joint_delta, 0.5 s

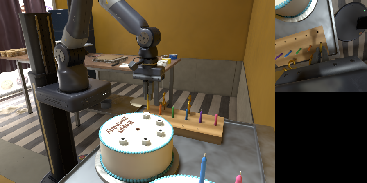R joints -2 34 94 -1 52 -96, 483 10 101, -1 -1 -100, -99 -14 1, 7. Torso joints 526. Base. Camera 825 -585 378, -52 78 -35, 84 54 -2

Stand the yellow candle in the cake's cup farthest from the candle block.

R595475404504624407500 B500500500
